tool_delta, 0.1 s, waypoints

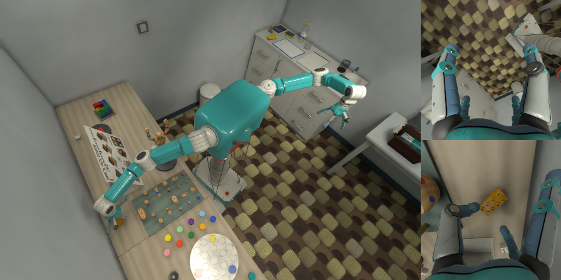R -439 1254 271, 0 100 0, -96 0 29, 53, tips 0 -33 123, 96 0 108, 0 33 123, -96 0 108. L 741 883 733, 0 100 0, -70 0 -72, 126, tips 0 73 123, 73 0 123, 0 -73 123, -73 0 123. Base. Camera 1321, 6 84 54, 100 -7 0

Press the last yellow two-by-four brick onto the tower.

R500500503500500501499t500500500i500500500m500499500r500500500 L500500500500500498500 B500500500
